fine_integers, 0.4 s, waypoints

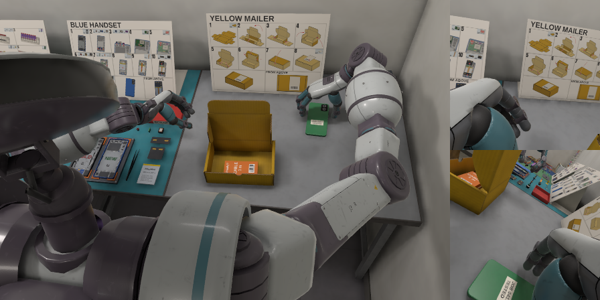R 806 -381 36, -1 1 -100, 6 100 1, 86, tips 21 5 153, 29 111 155, 6 112 155. L 664 47 132, 11 -63 -77, -98 -18 0, 36, tips 22 -30 153, 30 -86 155, 6 -86 155. Base. Camera -82 -286 986, 58 18 -79, 16 -98 -10
80604,-38125,3647,-985,-31328,-208,8589,2147,508,15337,2938,11091,15458,607,11181,15461,66427,4721,13197,20009,-16674,7197,3584,2159,-3007,15282,2970,-8643,15454,572,-8618,15460,0,0,0

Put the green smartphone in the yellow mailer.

80657,-38132,1397,-992,-31367,-171,8590,2153,475,15335,2941,11051,15458,606,11223,15459,66390,4734,13224,20002,-16677,7206,3601,2180,-3018,15283,2970,-8706,15422,582,-8593,15444,-5,14,-2
